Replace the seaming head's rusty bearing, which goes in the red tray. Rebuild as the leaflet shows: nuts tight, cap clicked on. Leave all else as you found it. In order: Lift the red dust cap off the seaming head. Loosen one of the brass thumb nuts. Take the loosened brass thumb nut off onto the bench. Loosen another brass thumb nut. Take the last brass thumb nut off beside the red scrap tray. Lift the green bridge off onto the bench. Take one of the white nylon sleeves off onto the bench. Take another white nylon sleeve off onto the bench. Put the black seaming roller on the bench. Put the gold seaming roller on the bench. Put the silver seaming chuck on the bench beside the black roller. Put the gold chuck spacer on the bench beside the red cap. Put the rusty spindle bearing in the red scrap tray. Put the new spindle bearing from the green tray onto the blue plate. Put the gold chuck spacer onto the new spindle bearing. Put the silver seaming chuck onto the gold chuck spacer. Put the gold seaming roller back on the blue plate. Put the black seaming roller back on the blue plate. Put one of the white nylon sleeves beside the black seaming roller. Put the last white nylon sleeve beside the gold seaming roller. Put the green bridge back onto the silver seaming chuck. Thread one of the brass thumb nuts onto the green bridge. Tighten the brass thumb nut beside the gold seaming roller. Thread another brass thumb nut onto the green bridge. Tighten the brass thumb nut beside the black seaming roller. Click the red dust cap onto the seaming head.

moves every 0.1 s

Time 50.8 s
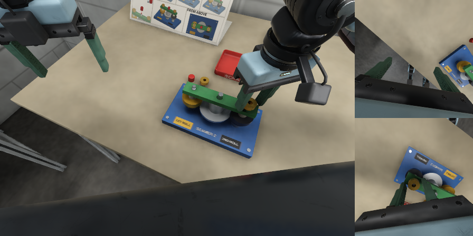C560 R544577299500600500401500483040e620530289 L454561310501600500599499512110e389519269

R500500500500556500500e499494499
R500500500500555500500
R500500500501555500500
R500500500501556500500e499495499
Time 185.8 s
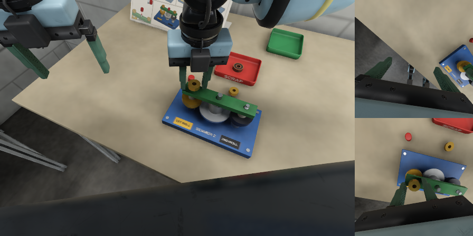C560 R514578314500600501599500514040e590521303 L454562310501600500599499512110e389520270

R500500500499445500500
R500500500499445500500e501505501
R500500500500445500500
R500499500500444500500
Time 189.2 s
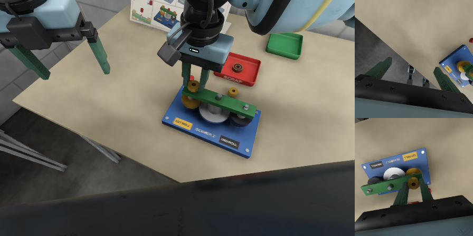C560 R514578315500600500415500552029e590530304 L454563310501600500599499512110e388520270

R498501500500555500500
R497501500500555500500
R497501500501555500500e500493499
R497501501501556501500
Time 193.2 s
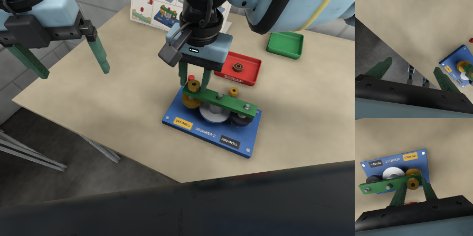C560 R514578314500600500404500529040e590530305 L454562310501600500599499512110e389520270

R500501500500445500500
R500500500500445500500e500502500
R500500500499445500500
R500500500499445500500
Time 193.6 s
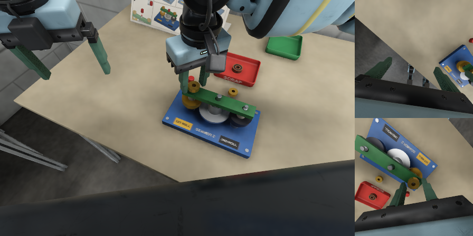C560 R514579315500600500414500449040e590534305 L454564311501600500599499512110e388520270

R500502499499448500478
R500499500500467500500
R500500500
hold
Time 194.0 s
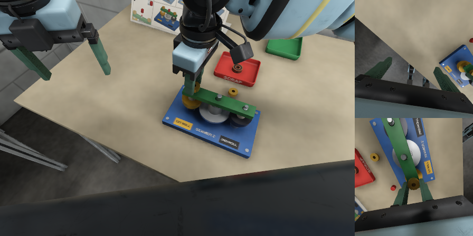C560 R514579315500600500450500414028e590536305 L454564311501600500599499512110e388520270

R500500501500500500500
hold
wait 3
R500500500501523500500
R500500501501547500500
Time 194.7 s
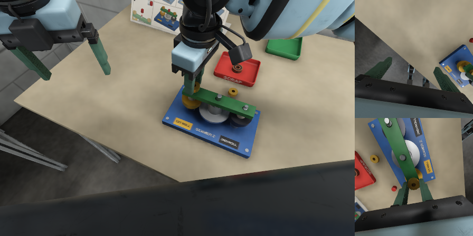C560 R514579315499600500439500421028e590535305 L454564311501600500599499512110e388520270

R500500500501555500500
R500500500501555499500e499495500
R500500500501555499500
R499500500501555500500
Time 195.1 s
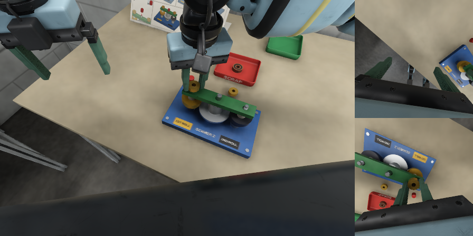C560 R514579315500600500400500493028e590533305 L454563310501600500599499512110e388520270

R499500500500555500500e500492499
R499500500500555500500
R498500500501555500500
R498500500501556500500
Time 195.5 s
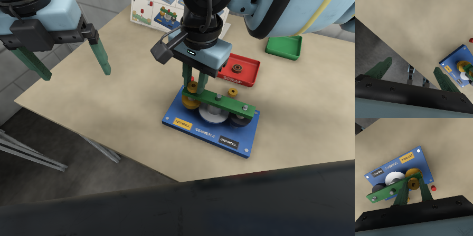C560 R515580315500600500427500569028e590532305 L454564311501600500599499512110e388520270

R498500500501556500500
R498500501501555500500e499492500
R497500501501555500500
R497500501501555500500
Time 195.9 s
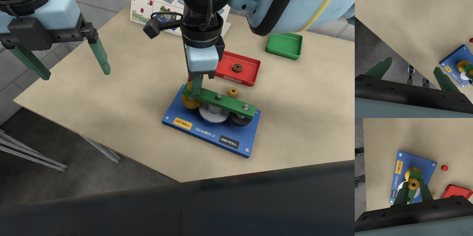C560 R515579314500600500502500600028e590529305 L454563311501600500599499512110e388520270

R497500502501556501500
R497500502502556501500
R497500503502555500500e499492499
R498500503502555500500
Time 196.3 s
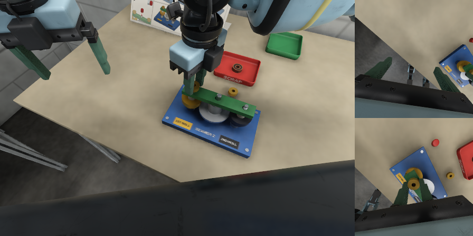C560 R514579314500600499576501565028e590528304 L454563311501600500599499512110e388520270

R498500503502556500500
R498500503502555500500
R498500503502555500500e500490498
R499500504502556499500
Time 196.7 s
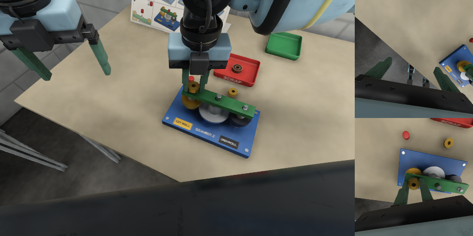C560 R514580314499600499599501488028e590525304 L454564311501600500599499512110e388520270

R499500504502556499500
R499500504501555500500
R500500503501555500500
R500499503501552499512e499490498
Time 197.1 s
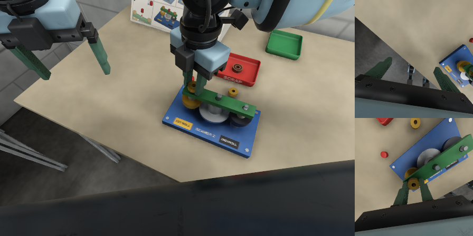C560 R514579314499600499558500418028e590522303 L454563311501600500599499512110e388520270

R500499503501533499500
R500500501501507500500
R500501500500478500500
R500500500500456500500
